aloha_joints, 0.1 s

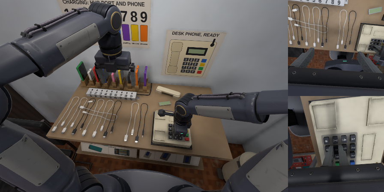R joints -10 24 13 122 -33 48 -42, 353 -113 916, 0 0 -100, 100 -1 0, 12. L joints -27 13 -3 81 -18 94 24, 417 157 1167, 0 0 -100, 0 -100 0, 110. Torso joints 500. Base. Camera 50 9 1511, 66 8 -75, 12 -99 0
[-0.466, 0.235, -0.059, 1.415, -0.307, 1.633, 0.411, 1.00, -0.173, 0.417, 0.233, 2.129, -0.578, 0.831, -0.729, 0.11, 0.500, 0.000, 0.000, 0.000]

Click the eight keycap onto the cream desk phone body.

[-0.466, 0.235, -0.059, 1.415, -0.307, 1.633, 0.411, 1.00, -0.173, 0.417, 0.233, 2.129, -0.577, 0.832, -0.729, 0.24, 0.500, 0.000, 0.000, 0.000]
